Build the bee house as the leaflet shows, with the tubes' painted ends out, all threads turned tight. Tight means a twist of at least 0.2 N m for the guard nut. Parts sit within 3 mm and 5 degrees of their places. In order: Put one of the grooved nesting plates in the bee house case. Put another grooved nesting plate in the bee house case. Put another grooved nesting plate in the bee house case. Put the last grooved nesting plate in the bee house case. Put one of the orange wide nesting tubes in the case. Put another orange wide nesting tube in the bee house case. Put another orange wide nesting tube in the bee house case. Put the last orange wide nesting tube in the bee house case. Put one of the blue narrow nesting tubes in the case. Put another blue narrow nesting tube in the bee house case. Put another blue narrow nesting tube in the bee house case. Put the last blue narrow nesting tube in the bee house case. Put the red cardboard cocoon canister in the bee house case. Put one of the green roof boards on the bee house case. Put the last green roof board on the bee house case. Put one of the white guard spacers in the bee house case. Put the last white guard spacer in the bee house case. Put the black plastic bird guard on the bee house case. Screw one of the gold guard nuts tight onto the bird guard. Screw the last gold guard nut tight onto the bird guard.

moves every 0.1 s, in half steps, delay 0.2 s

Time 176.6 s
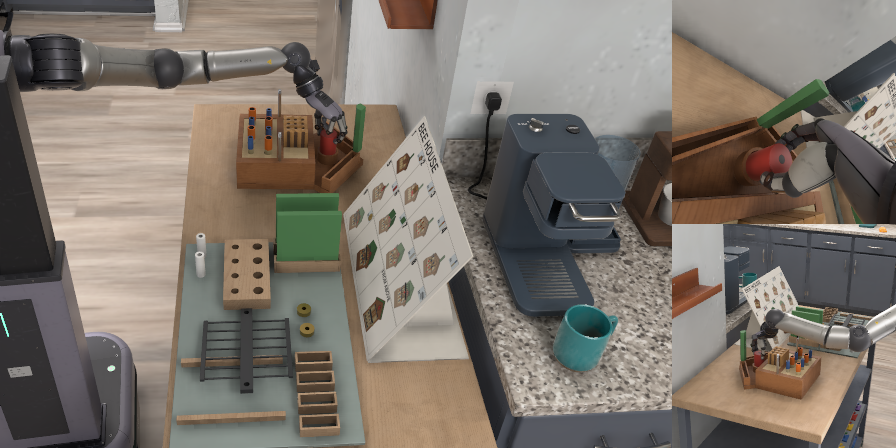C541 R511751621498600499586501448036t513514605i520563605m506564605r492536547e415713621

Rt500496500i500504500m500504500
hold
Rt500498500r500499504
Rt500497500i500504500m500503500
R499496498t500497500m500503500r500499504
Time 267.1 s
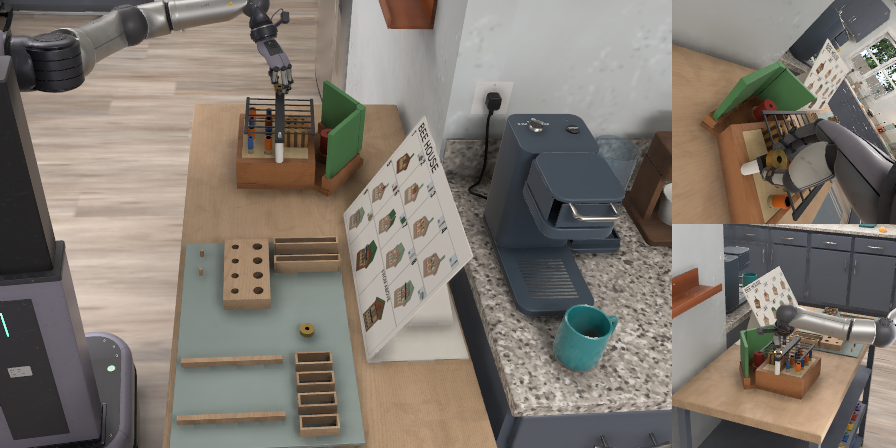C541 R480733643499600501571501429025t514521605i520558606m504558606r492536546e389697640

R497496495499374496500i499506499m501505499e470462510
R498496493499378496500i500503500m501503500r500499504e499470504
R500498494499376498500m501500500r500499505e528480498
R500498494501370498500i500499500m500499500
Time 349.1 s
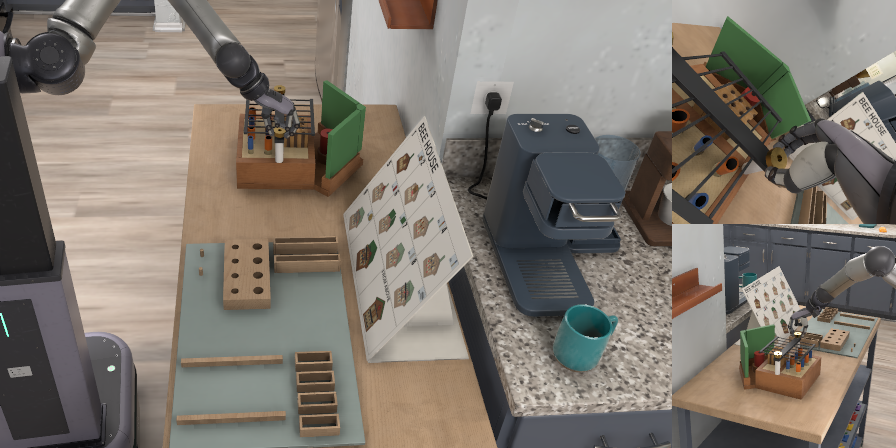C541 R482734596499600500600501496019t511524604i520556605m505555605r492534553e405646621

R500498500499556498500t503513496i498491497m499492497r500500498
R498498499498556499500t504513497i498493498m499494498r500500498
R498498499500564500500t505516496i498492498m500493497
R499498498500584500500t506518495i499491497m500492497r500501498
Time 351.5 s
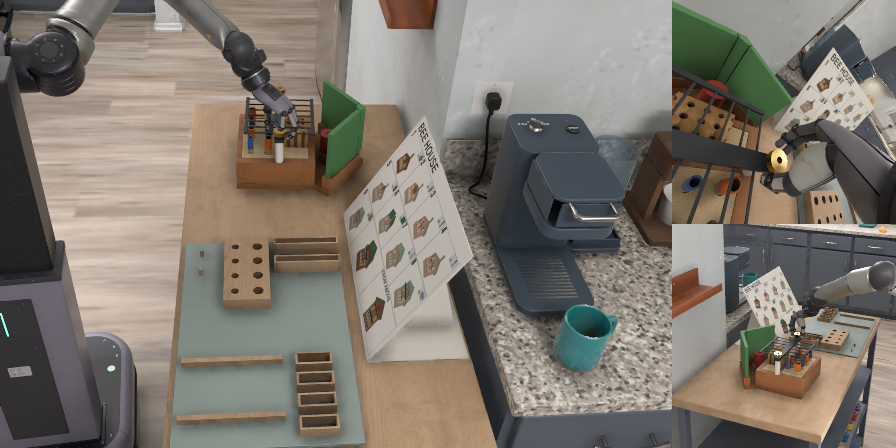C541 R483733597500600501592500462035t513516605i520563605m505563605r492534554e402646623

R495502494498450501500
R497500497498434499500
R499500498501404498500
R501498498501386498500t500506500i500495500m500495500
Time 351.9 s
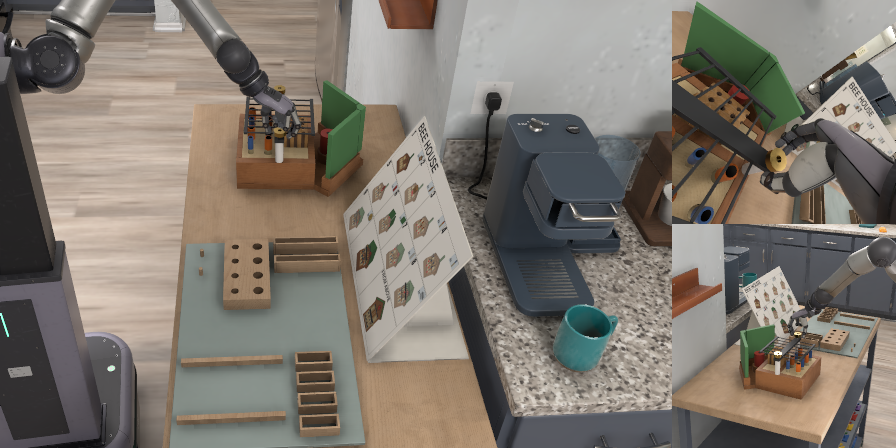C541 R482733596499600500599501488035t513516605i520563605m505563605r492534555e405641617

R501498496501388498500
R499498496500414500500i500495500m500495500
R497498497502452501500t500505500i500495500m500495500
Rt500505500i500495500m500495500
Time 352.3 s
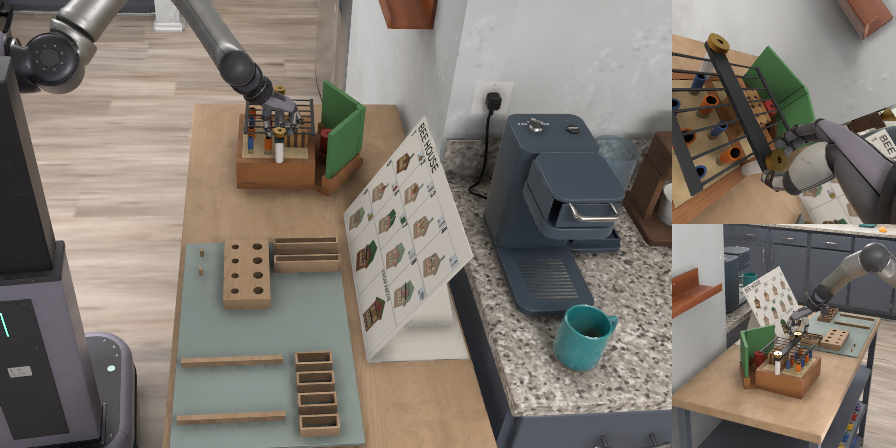C541 R483733596500600499586500552026t513520605i520559605m505558605r492534555e414646614

Rt500502500i500499500m500495500
Rt500504499i499498499m500498499
R497500497500500500500t501511496i499495498m500495497r500500498
Rt502517494i499491497m500493496
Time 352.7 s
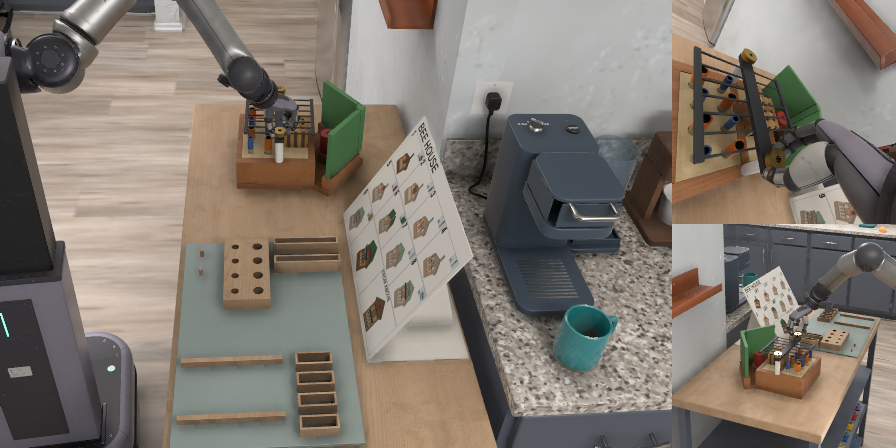C541 R483733596500600500578500563022t513522605i520557606m505555606r492534555e416647613

Rt501514496i499492498r500500497
Re502526521
Rr500500498e499546539
R496498499t502514496r500500498e498562549
Ri499492498r500500498e499564546
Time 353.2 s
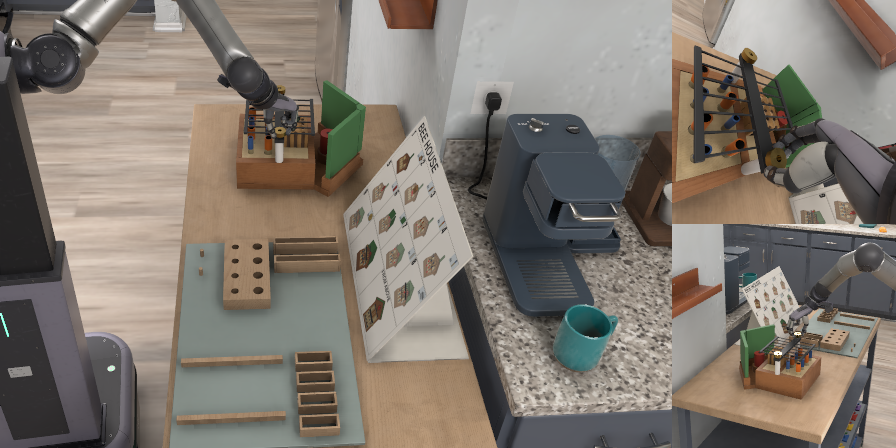C541 R483733596500600500578500563020t513523604i520556605m505555605r492534552e416647614

Rt502515496r500500498e498566541
Rt502516495i499491498m500493497r500500498e499568537
Rr500501498e499564531
hold
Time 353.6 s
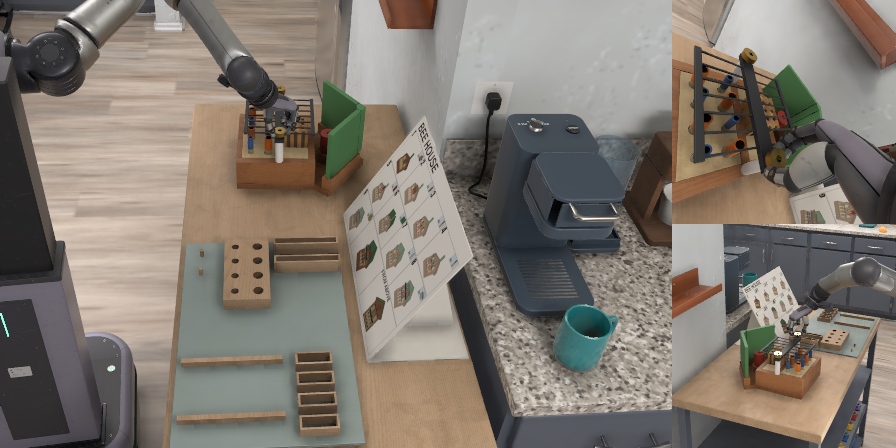C541 R483733596500600500578500563020t513523604i520556605m505555605r492534550e415658622

hold
hold
Rr500501499
hold
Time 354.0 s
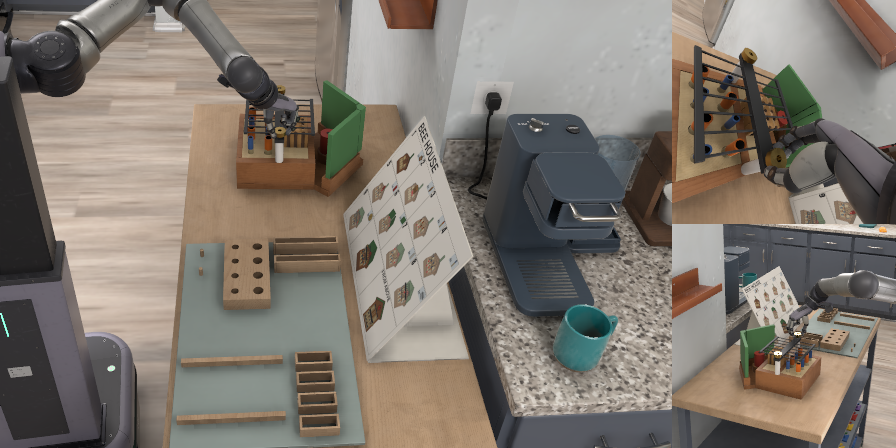C541 R483733596500600500578500563020t513524604i520556605m505555605r492535548e414665626

hold
R496498499500514500500
R498498499500534500500
R498498501500570500500
R498500499500600500500
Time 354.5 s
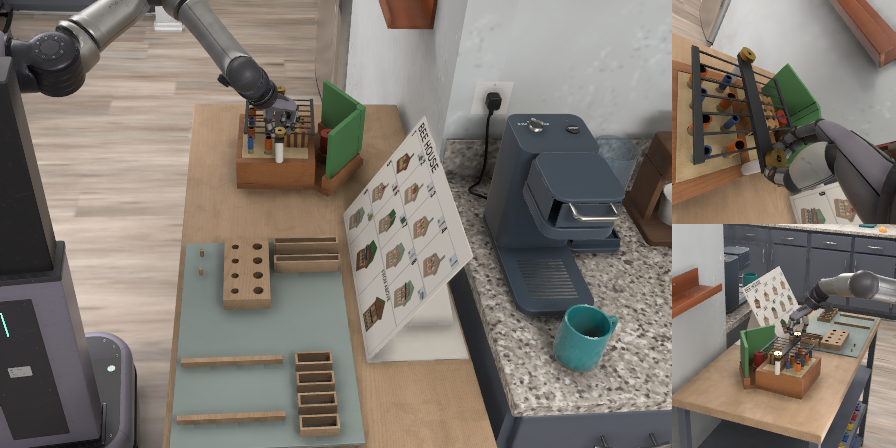C541 R483733596500600500580500560019t512524604i520556605m505555605r492536547e414665626

R496500499500616500500e427500541
R496500499500618500500e438484525
R496500499498610499500
R498498499499598498500
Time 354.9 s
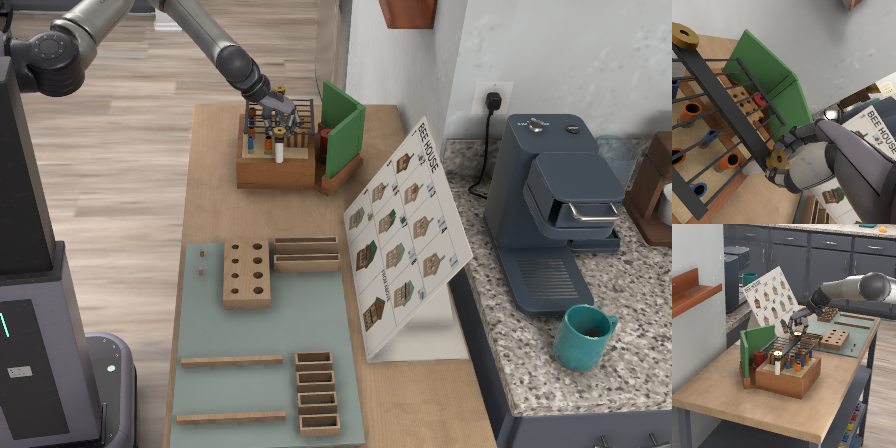C541 R482734596499600501600501507019t511524604i520556605m505555605r492536547e404664632

R498498499499590498500t505515496r500501499
R498498499499592498500
R499498498498602499500
R499498498498612499500e520622510
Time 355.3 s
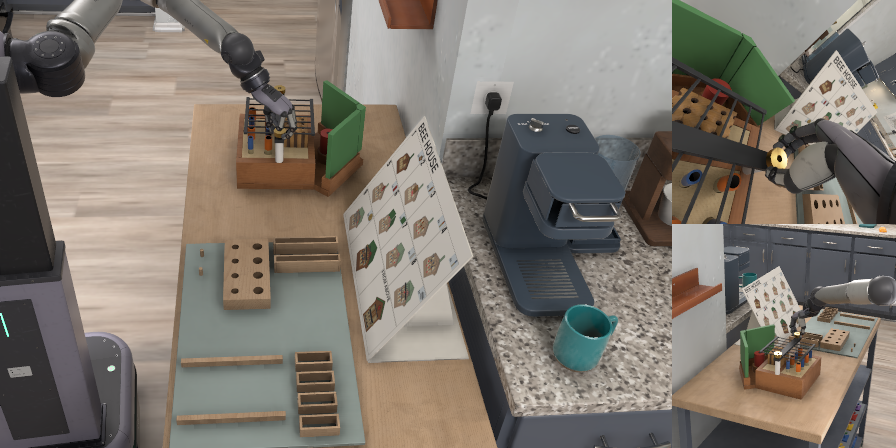C541 R482734597499600501587501451019t511524604i520556605m505556605r492536547e397665635

R499498498498622499500
R499498498498628499500
R499498498498632499500
R499498496498622499500e592524450
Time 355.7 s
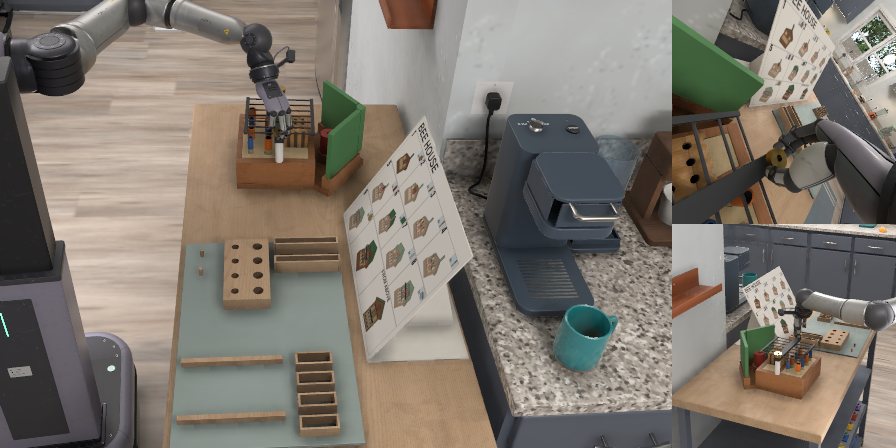C541 R482734597500600501529501404019t512524604i520556605m505555605r492537546e401686637

R499498496498596499500
R499498496500552500500t502509498i499494499m500496499
R497498495502494501500t500502500i500499500m500499500
R497498497502440501500t500499500i500502500m500501500
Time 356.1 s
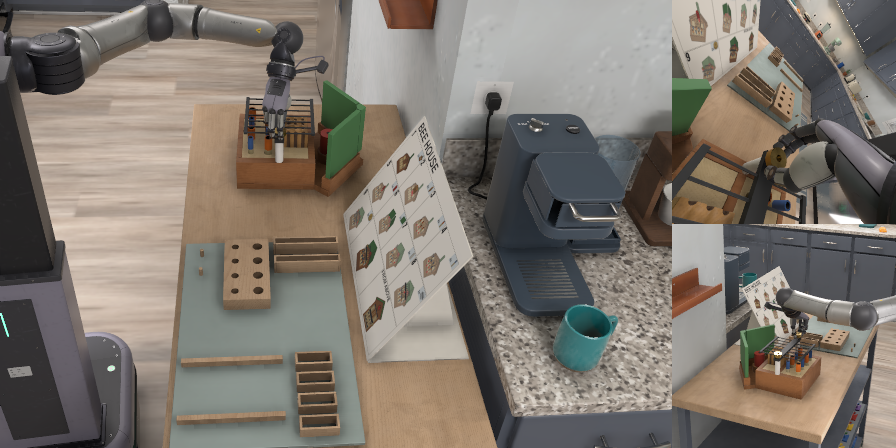C541 R482734597500600500472500404019t513524604i520556605m505555605r492537546e411688632

R499498498500398500500t500498500i500503500m500503500
R498498499500374500500t500497500i500504500m500505500e418482542
R499498498500364500500t500495500i500505500m500506500r500499501
R497498497501368498500m500505500r500499504
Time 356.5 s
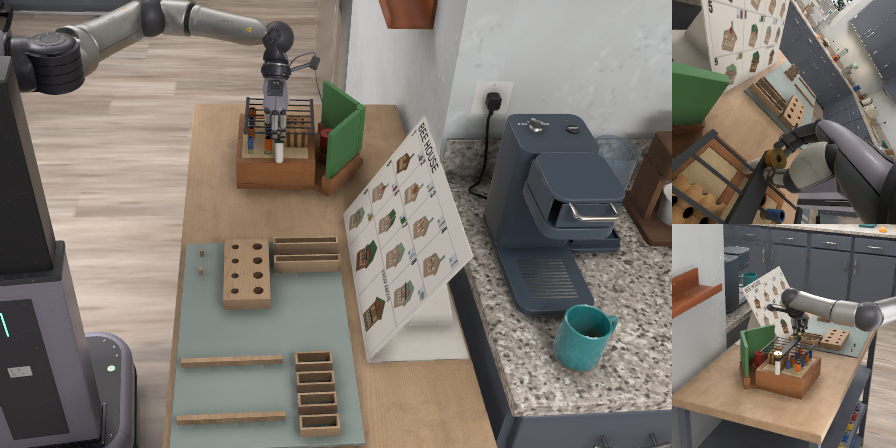C541 R483734597500600501517501402025t512521605i521559606m505558605r492537546e403686636

R497496495499382498500m500503500e471402500
R497496495499398498500i499500500r500499504
R499498496499408498500t500499500r500499505e520384460
R497500497498412499500e530406457
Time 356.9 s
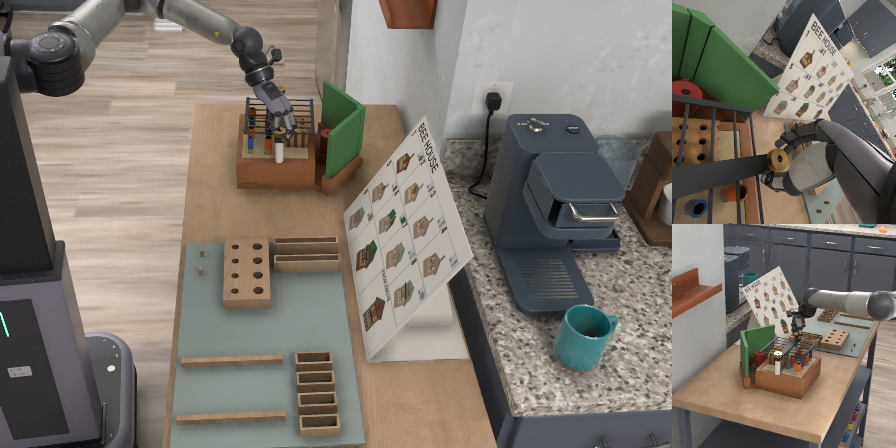C541 R482734597500600501574501433033t512517605i521563606m505563605r492535550e396675638

R495500494498414499500r500499504e528464475
R497500495498414499500t500504500i500495500m501497500e531514493
R499498498499398498500t500506500i500494500m501496500
R501498498501382498500i500494500m500496501
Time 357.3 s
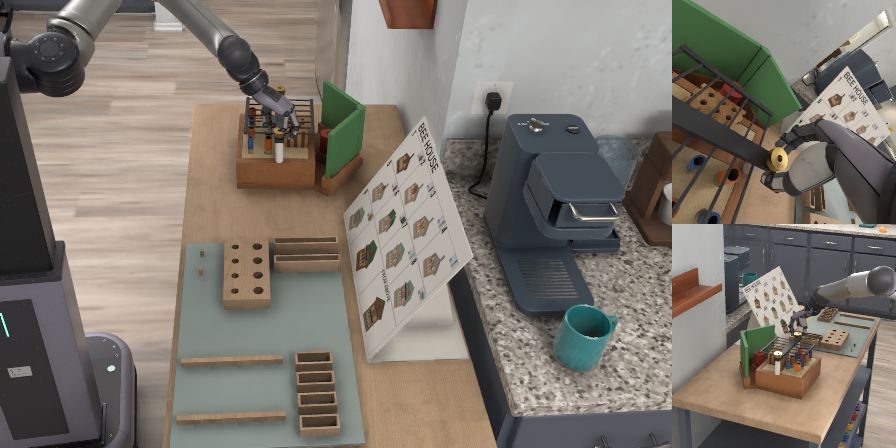C541 R482734597499600500599501485033t512517605i520562606m505562605r492534555e400660632

R501496496501380498500t500505500i500493500m500496501
R499498496502396499500t500505500i500493500m500495500e573514459
R499498496501442498500t500500499i500498500m500494500
R497500497502494501500t500500499i500499499m500494499
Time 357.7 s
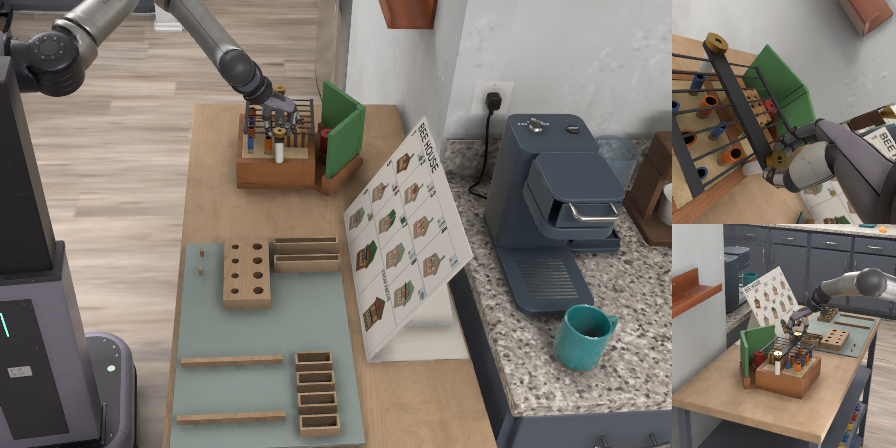C541 R482733597500600500590501543023t513521605i520556606m505558606r492534555e408662629

R496498499500554500500t500507498i499492498m500497499
R494498498500596500500t501515497i499489498m500496498r500500498
R494498498500616500500t502520495i498488497m499493497
R494500498500620500500t504520494i498488496m499492496r500500497e439480523
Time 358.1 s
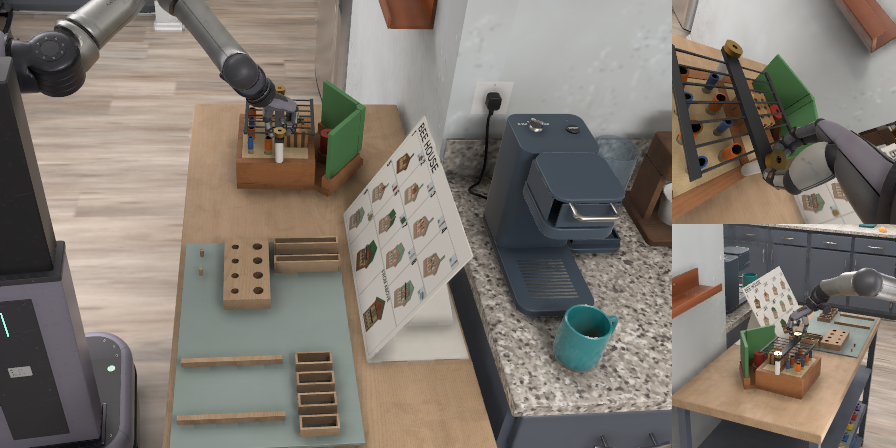C541 R483734596500600500594500535021t511522604i520554606m506555606r492534555e408662629

R497500497500610500500t505518495
R499498498499598498500i498486495m500491496r500500498
R498498499499588498500r500500498
R498498499499588498500
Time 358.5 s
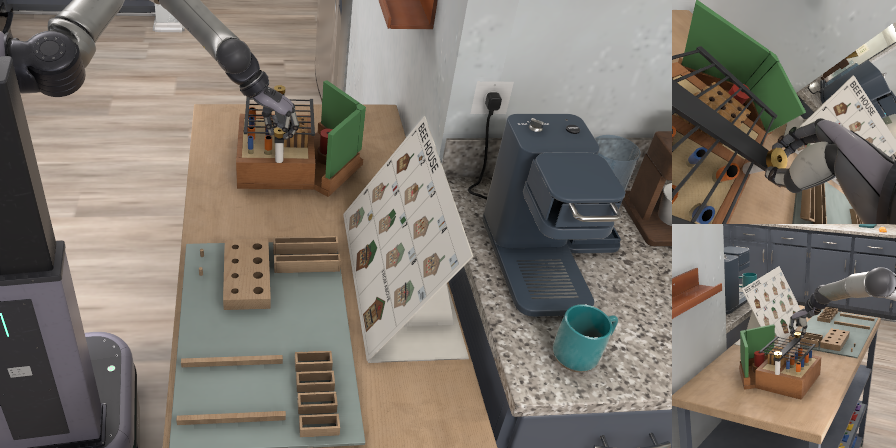C541 R482734596499600501597501476019t511524604i521555606m505555605r492534553e400660632

R498498499498598499500i497487496m500492497r500500498
R498498499498610499500e509628519
R499498498498622499500t505518495r500500498
R499498498498628499500e563578479
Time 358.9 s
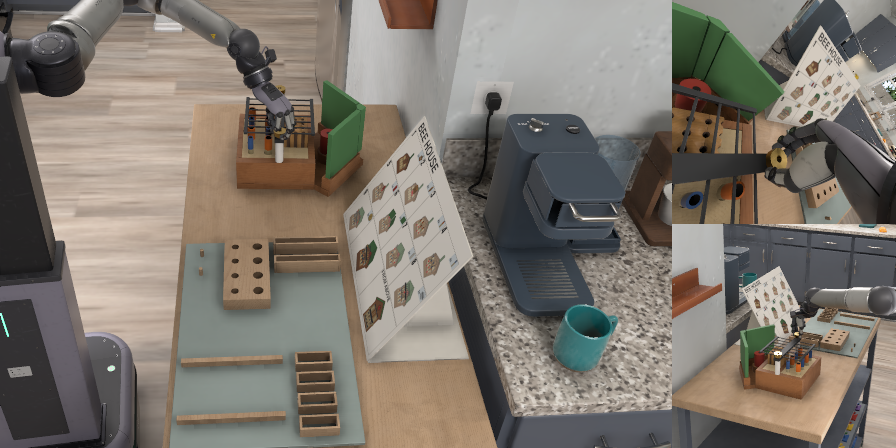C541 R482734597499600501571501430019t511523604i521555606m505555605r492534550e396671638

R499498498498632499500
R499498498498626499500i498486496r500501498
R497496497498602499500e581516453
R497496497500564500500t504513496i498490497m500494498r500501499
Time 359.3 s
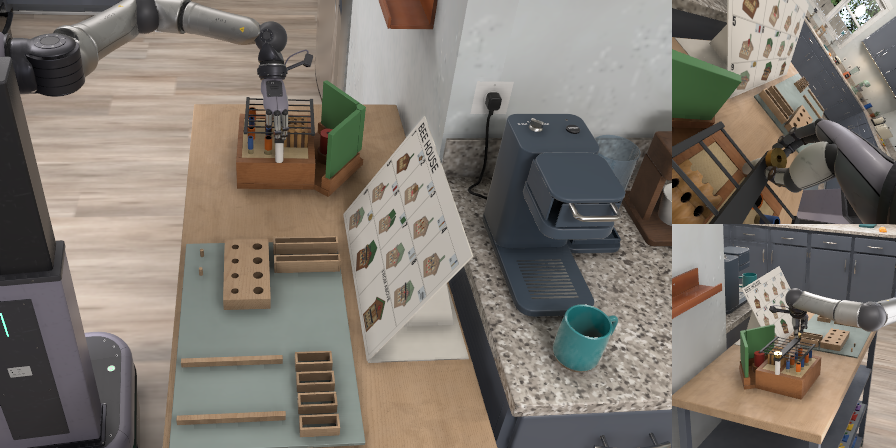C541 R482734597500600500494500400019t512523605i521555606m505555605r492534548e407687634

R497498497500504500500t501504499i499497499m500499499r500499501
R497498497500450500500t500499500i499501500m500501500
R498498499500404500500t500498500i500503500m500503500
R498498499500378500500t500497500i500504500m500504500e421482541
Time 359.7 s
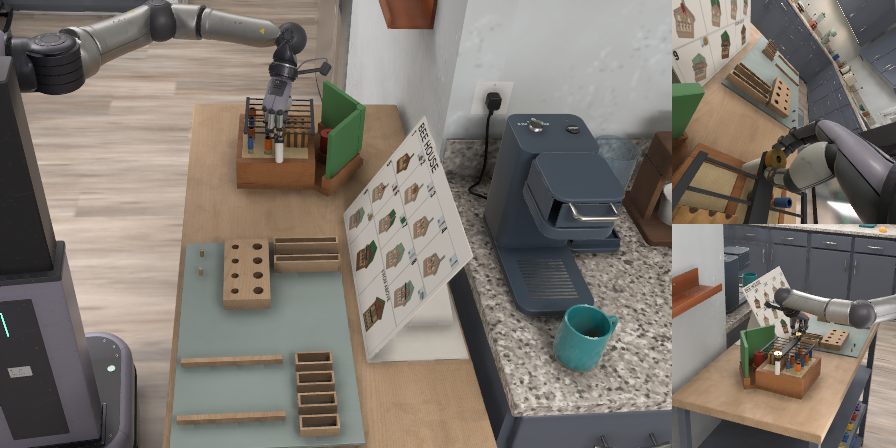C541 R482734596500600500474500404021t512522605i521555606m505555605r492534548e413688631

R499498498500364500500t500496500i500505500m500505500r500500501
R499498498500364500500t500495500i499507499m500507500r500500504e442432520
R497496497499378498500i499504499m500504500r500500504
R497496495499396498500r500500505
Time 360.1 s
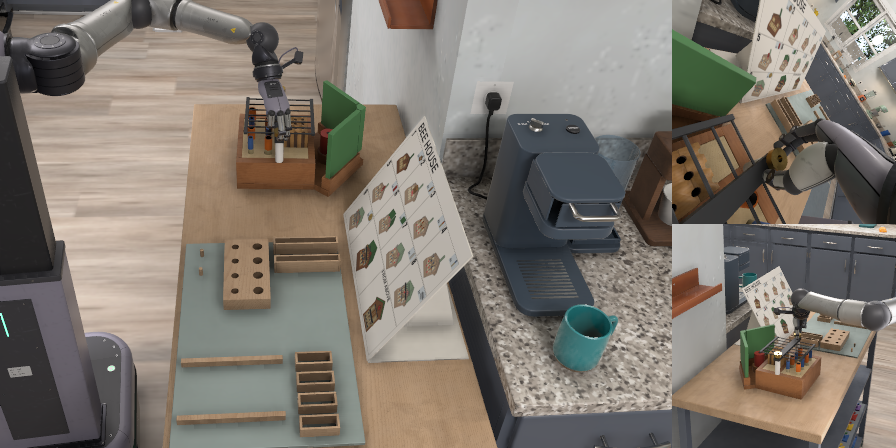C541 R483734597499600501543501410029t512518605i521560606m505560605r492534549e400684637

R497498495499408498500e519374458
R497500495498414499500t501500500i500499500m500499500r500500503
R495500494498418499500e536422450
R495500494498422499500e529484479
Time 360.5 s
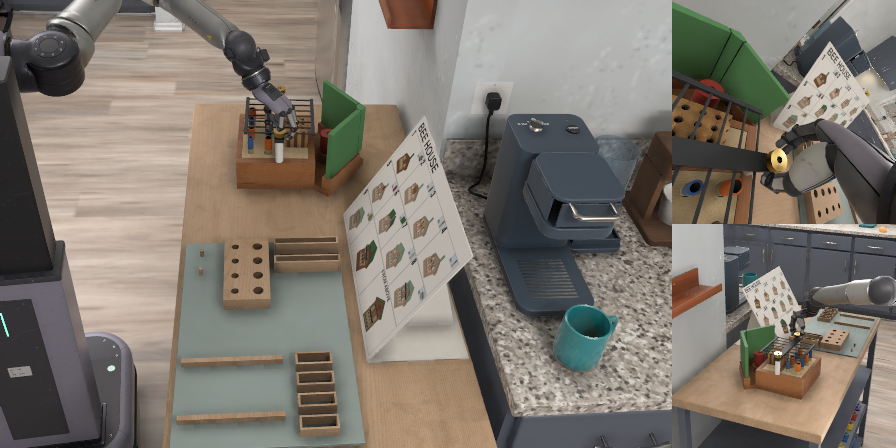C541 R483733597500600501588501453035t512516605i520563605m505563605r492533554e397665635

R499498498498414499500
R500498500501394498500e555526485
R501498496501382498500t500506500i500495500m500495500
R500498494501384498500
